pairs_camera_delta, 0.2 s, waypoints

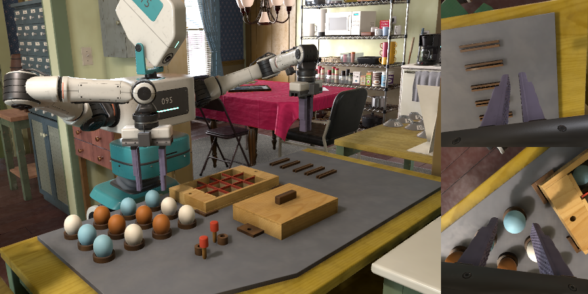R -189 106 1214, 3 96 26, 100 -2 -6, 55. L 303 -69 1576, 4 96 26, 74 -20 64, 16. Base. Camera 494, -3 -96 -26

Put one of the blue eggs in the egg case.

R: position x=+1 y=+20 z=+5 rotation rx=+0.0 ry=+0.5 rz=+0.1 | L: position x=+0 y=+0 z=-1 | base forward=+0 left=+0 turn_left=+0.0
